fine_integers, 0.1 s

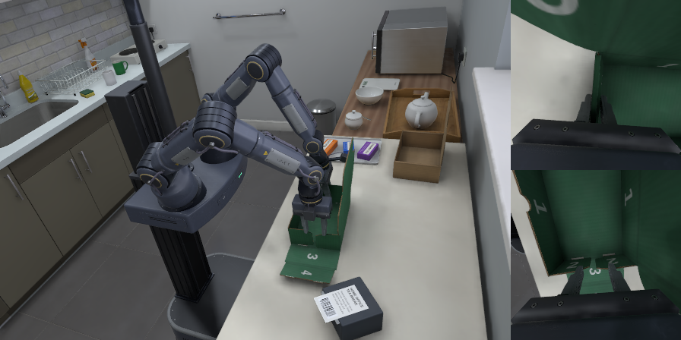R 506 -116 81, 3 1 -100, 100 2 3, 46. L 495 120 37, 20 0 -98, 4 -100 0, 16. Base. Camera 763 -940 899, -38 74 -55, 92 37 -14
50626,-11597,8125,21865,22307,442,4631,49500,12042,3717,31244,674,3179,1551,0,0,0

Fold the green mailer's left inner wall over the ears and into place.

50403,-11796,6680,21916,22351,233,4963,49590,12242,3601,30955,660,5618,753,1,15,-2
